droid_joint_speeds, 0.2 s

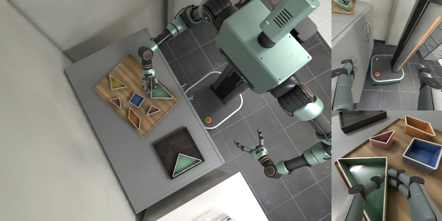R joints -11 30 96 71 -64 27, 443 -248 31, 35 62 -70, 83 -55 -8, 4, tips 0 -11 146, 12 11 146, -12 10 146. L joints -43 60 95 117 -76 -30, 165 328 49, -21 -82 -53, -98 16 14, 126, tips 0 75 145, 12 -74 147, -12 -74 147. Torso joints 779. Base. Camera 593 93 1393, -10 -13 -99, -80 61 0

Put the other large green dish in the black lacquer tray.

[-0.01, 0.00, 0.00, 0.00, 0.01, 0.00, 0.99, 0.000, -0.023, 0.001, 0.000, -0.010, 0.000, 0.000, -0.014, 0.000, 0.00, 0.00, 0.00, 0.00, 0.00, 0.00, 0.00, 0.000, 0.000, 0.000, 0.000, 0.000, 0.000, 0.000, 0.000, 0.000, 0.000, 0.000, 0.000, 0.00]
